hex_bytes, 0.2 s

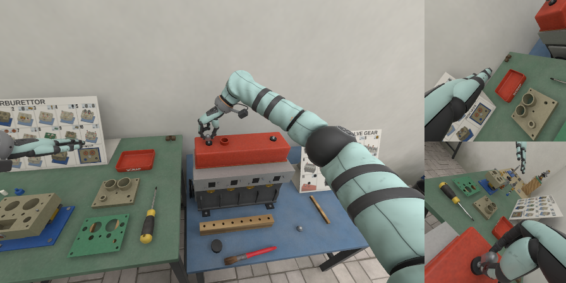R -10 355 462, 0 100 0, -99 0 -12, 7, tips 13 26 104, 13 53 105, 6 38 53. L -371 308 262, 0 100 -1, -9 -1 -100, 25, tips 46 -87 63, 22 -120 81, 4 -129 86. Base. Head -7 34. Camera 1414, 1 63 77, 100 -1 0

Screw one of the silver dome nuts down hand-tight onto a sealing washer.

8097F085C800800800FFF800800800800800800800800800800800800800800800B29800800800800800800800800800800800800800800
